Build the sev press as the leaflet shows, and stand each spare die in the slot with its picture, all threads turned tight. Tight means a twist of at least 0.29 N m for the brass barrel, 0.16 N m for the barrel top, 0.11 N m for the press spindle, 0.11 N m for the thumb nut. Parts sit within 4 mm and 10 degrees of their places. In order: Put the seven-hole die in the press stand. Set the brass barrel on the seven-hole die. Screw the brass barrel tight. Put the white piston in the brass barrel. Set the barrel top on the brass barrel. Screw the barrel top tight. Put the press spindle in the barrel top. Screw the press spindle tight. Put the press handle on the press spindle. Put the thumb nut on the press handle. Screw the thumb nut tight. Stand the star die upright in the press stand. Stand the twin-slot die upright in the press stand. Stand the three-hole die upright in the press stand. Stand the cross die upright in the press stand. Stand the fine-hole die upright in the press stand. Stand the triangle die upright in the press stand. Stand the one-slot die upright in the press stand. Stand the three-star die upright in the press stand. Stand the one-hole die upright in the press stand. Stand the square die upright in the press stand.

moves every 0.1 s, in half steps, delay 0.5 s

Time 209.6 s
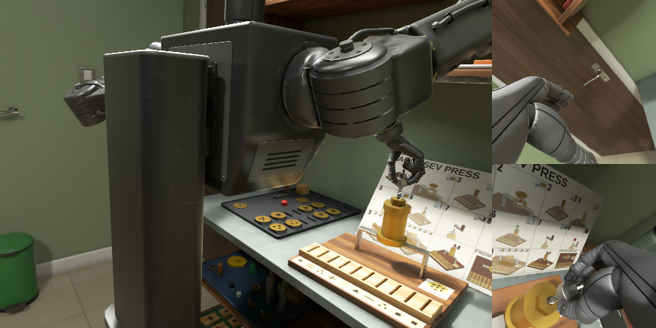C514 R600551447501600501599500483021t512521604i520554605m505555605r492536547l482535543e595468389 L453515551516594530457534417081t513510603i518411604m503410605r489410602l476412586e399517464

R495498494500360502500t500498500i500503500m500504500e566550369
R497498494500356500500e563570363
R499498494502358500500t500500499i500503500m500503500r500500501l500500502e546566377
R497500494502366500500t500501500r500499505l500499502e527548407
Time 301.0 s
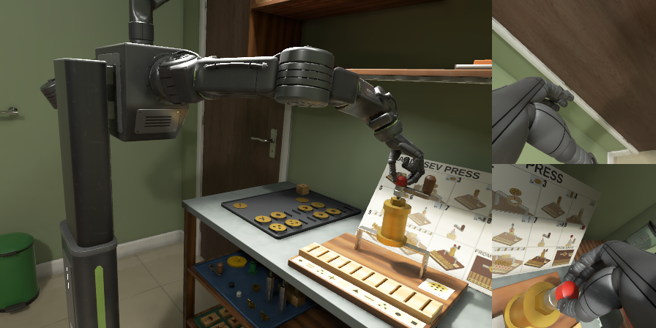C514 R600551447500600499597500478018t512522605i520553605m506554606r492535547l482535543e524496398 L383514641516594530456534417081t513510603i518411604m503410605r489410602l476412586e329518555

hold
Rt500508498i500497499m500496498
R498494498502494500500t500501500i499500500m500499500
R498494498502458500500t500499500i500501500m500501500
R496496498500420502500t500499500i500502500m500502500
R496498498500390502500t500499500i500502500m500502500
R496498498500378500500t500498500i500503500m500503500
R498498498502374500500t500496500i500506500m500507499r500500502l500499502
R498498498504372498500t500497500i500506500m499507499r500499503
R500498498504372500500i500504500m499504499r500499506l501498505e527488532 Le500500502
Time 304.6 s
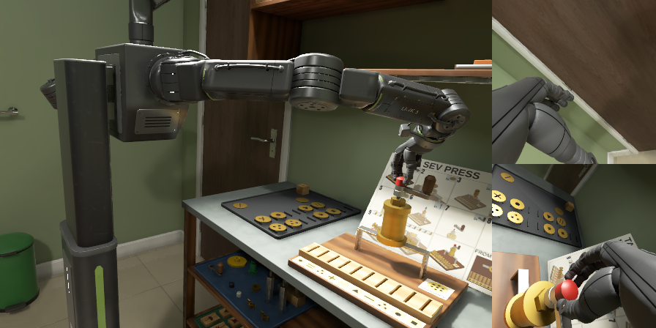C514 R600551446500600500496500600023t513521604i520557605m505557605r492534556l482533550e532497410 L383514641516594530456534417081t513510603i518411604m503410605r489410602l476412586e329518555

R498500500500506500500t501514496i499492498m500492497l501500498
R498498500500540500500r500500498l501500498
R498498500498580500500r500500498
R498498498500610498500m500493498r500500498l500500498
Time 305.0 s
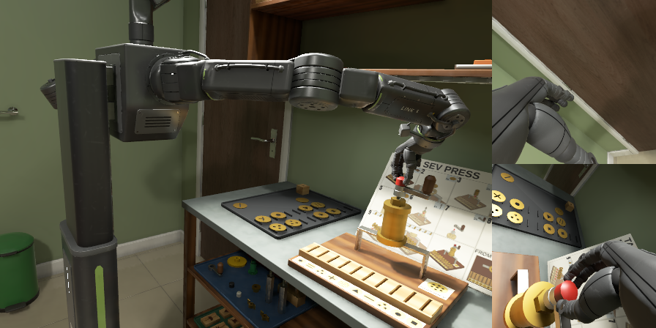C514 R600551447500600500496500600021t513521605i520555606m505555606r492534555l482533549e532497410 L383515641516594530456534417081t513510603i518411604m503410605r489410602l476412586e329518555

R498498498502624498500
R498498500502626496500r500500498l500500498
R498498502502626496500
R500498502502626496500
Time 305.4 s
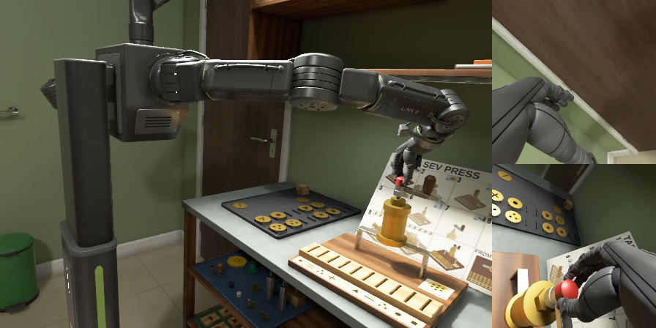C514 R600551447499600499502501600018t513523604i520554605m505554605r492534552l483533547e531497409 L383514641516594530456534417081t513510603i518411604m503410605r489410602l476412586e329518555

R500498500502628496500r500501498l500501499
R500498500502628496500
R500498500500622496500e530480539
R502498500500588496500
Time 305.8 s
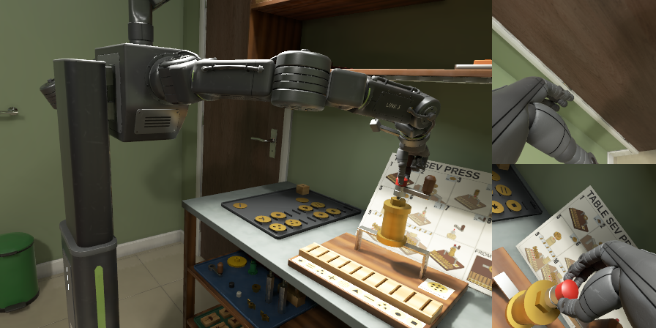C514 R600551446498600498563503578018t512523604i520554605m506554605r492534550l482533545e522498395 L383514641516594530457534417081t513510603i518411604m503410605r489410602l476412586e329518555

R500496498498550496500t504513497m499492497r500501499l500501499
hold
R500498498498506500500
hold
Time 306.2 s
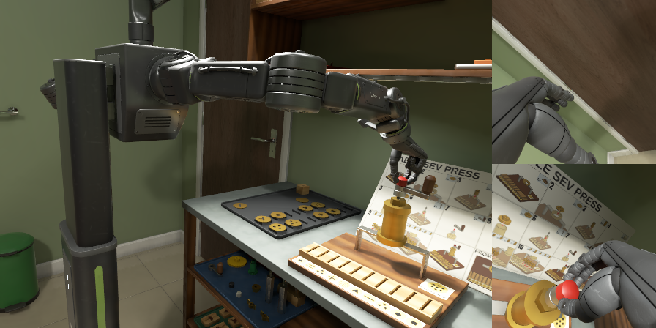C514 R600551447498600500599502517018t511523604i520553605m506554605r492535548l482534543e521498393 L383514641516594530456534417081t513510603i518411604m503410605r489410602l476412586e329518555

hold
hold
Rt502508498i499497499m500497499
R498498500500494500500t500499500i500499500m500499500
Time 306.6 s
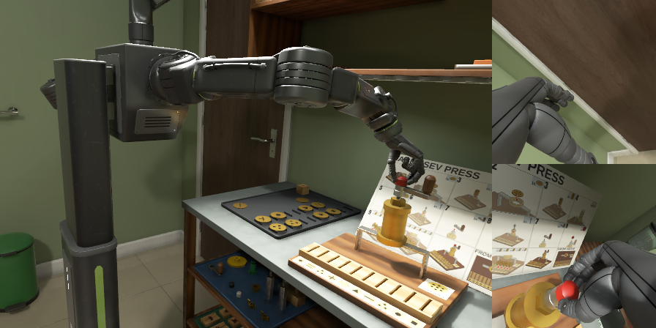C514 R600551447500600500598500479018t512522604i520553605m505554605r492535547l482535543e524496397 L383514641516594530456534417081t513510603i518411604m503410605r489410602l476412586e329518555

R498498500500460500500i500501500m500501500
R496498500500420502500t500499500i500502500m500502500
R496498498500390502500t500498500i500503500m500502500
R496498496502378500500t500497500i500503500m500503500
R498498496502374498500t500496500i500506500m500506500r500500502l500499503
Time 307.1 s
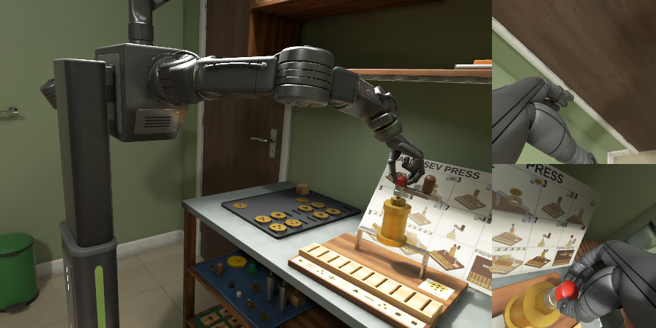C514 R600551447500600500598500478019t512522605i520553605m505553605r492536547l482535542e524496398 L383514641516594530456534417081t513510603i518411604m503410605r489410602l476412586e329518555

R500496498504372498500t500498500m501506499r500499503
R500496498504372498500m501504500r500499506l500498505
R502496500504372500500m500501500r500499505l500499502e544486558
R500496500504372500500t501500500l501498503
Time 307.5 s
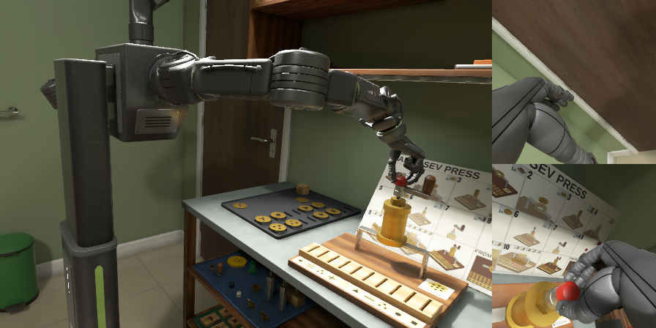C514 R600551447498600499599502513023t512520605i520555605m505556606r492536547l482535542e521497394 L383514641516594530456534417081t513510603i518411604m503410605r489410602l476412586e329518555

R500494502504378500500m500499500r500500503l501500503
R498494504506412497500l500500501
Rl500500501
R496498502502482500500l500500501
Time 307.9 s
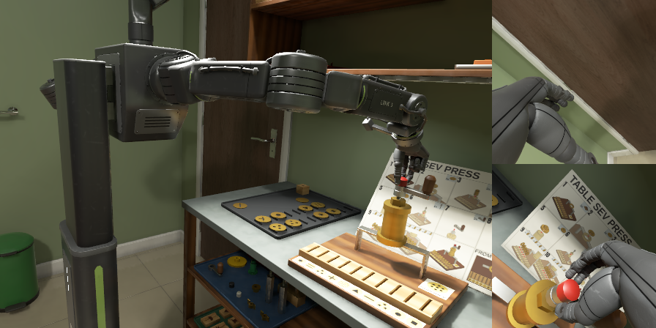C514 R599551446499600498565502576032t512517605i520561605m505562605r492535550l482534546e521498394 L383514641516594530456534417081t513510603i518411604m503410605r489410602l476412586e329518555

hold
hold
hold
Rt500505500i500494500m500495500
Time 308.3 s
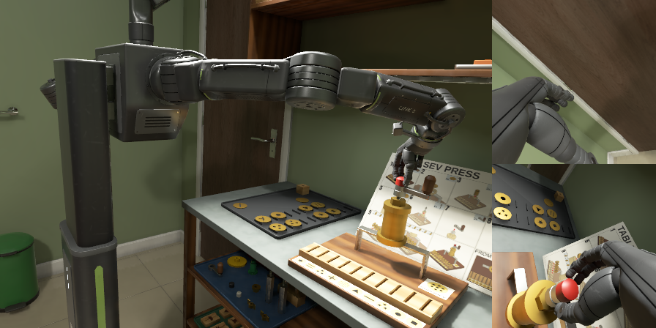C514 R600551446499600499504501600032t513517605i520561605m505562605r492534555l482533549e531497408 L383514641516594530456534417081t513510603i518411604m503410605r489410602l476412586e329518555

hold
Rt500505500i500494500m500495500
Rt499500500i500494500m500494500
Ri500494500m500495500
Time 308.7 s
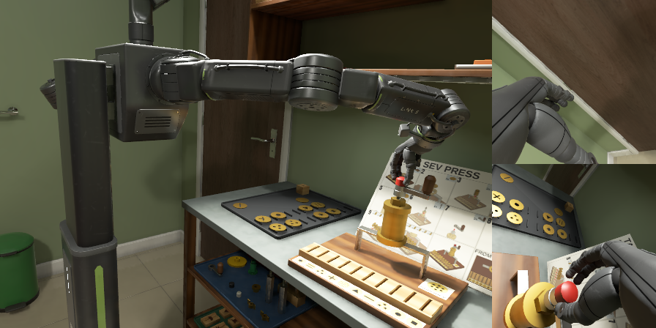C514 R599551447500600500496500600032t513517605i520561605m505562605r492534555l482533550e532497410 L383514641516594530456534417081t513510603i518411604m503410605r489410602l476412586e329518555

Rt500499500i500499500m500494500
Rt501507499i499498499m500499499
Rt501513497i499496498m500497498r500500498l500500498
Rt501515496i499494498m500497497
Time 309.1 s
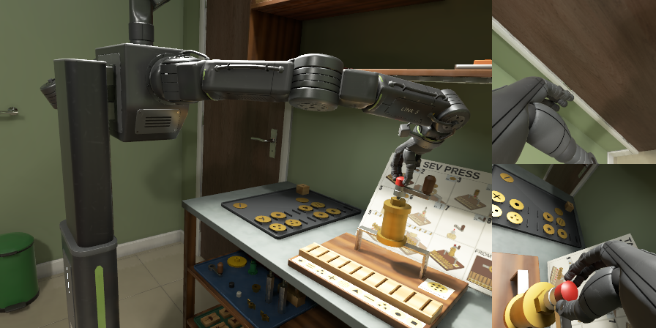C514 R600551447499600500496500600024t513520605i520556606m505557605r492534555l482533550e532497410 L383514641516594530456534417081t513510603i518411604m503410605r489410602l476412586e329518555

Rt501513497m500495498r500500497l501500498
R498498498500522498500t501513497i499493498m499494498l501501498
R498498498498560498500i499492498r499500498
R498498498498596498500r499500498l500500498
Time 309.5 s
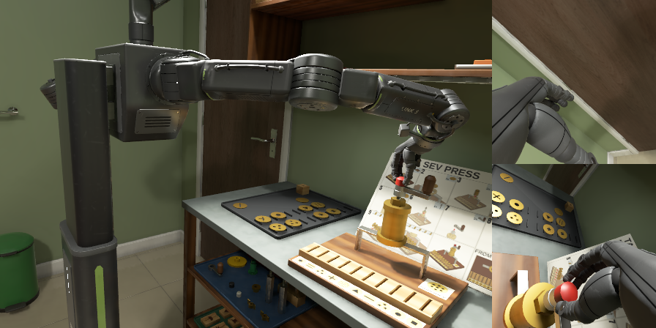C514 R599551447499600500496500600021t513519605i520553606m505553606r492534555l482533550e532497410 L383515641516594530456534417081t513510603i518411604m503410605r489410602l476412586e329518555

R498498498500618498500m500494498r500500498l500500498
R498498498502626498500t502513496m500493497r500500498
R498498500504628498500i498491497r500500498l500500498
R500498500504626496500t503513497r500500498
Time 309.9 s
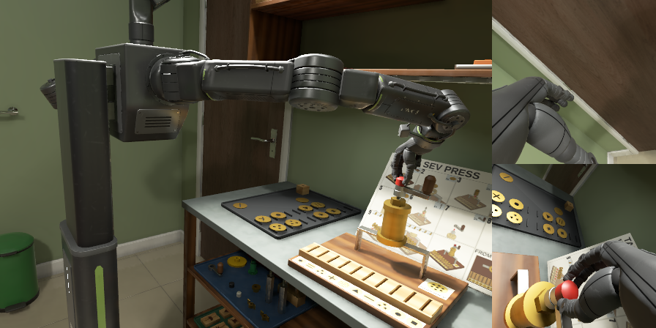C514 R600551447500600500498500600019t513522604i520553605m505554605r492534553l483533547e532497409 L383514641516594530456534417081t513510603i518411604m503410605r489410602l476412586e329518555

R500498500502626496500
R500498500500628496500e511488513
R500498498500630496500t504513497r500501499l500501499
R500498498500608496500
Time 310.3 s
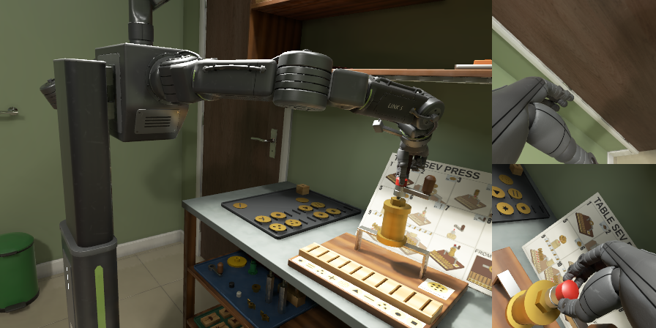C514 R599551447499600498555503583018t511523604i521553606m505554605r492534550l482534545e523498396 L383514641516594530457534417081t513510603i518411604m503410605r489410602l476412586e329518555

R500498498500568496500
hold
hold
Rt503514496r500501499l500501500
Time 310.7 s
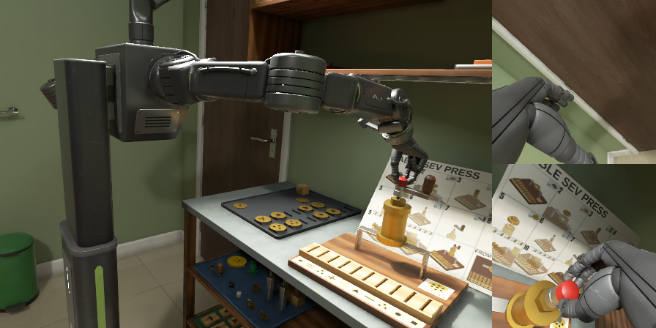C514 R600551447498600499596502526018t511523604i521553605m505554605r492534548l482533544e520498393 L383514641516594530456534417081t513510603i518411604m503410605r489410602l476412586e329518555

hold
hold
hold
hold
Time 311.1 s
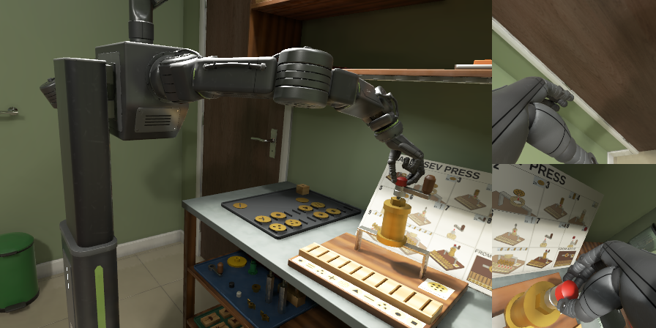C514 R600551447500600500598500479018t512522605i521553605m505553605r492535548l482534543e524496397 L383515641516594530456534417081t513510603i518411604m503410605r489410602l476412586e329517555

R498496500
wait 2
R498496500500502500500t502511497i498494498m500495498
R498496500500496500500t501504499i499498499m500498499
R498496500500460500500t500499500i500501500m500501500
R496498500500420500500t500499500i501501500m500501500
R496498498500390500500t500499500i501502500m500502500
R496498496502378500500t500498500i500502500m500502500
R498496496502374498500t500495500i500507500m500506500r500499501l500499501
